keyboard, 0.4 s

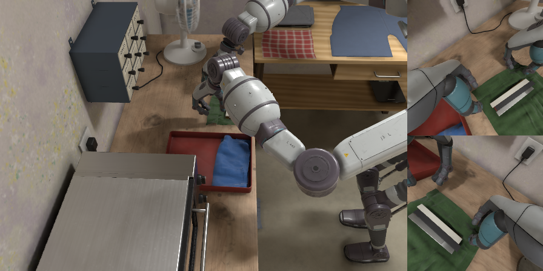R 24 1010 1197, 19 97 -12, -98 18 -12, 30, tips 22 33 153, 30 83 154, 6 83 154. L 1 955 1014, 31 95 7, 92 -28 -27, 44, tips 21 -26 153, 30 -90 154, 6 -90 154. Base. Camera 1855, -3 74 67, 100 4 0

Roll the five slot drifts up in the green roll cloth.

R> a9 r6 w2 l6
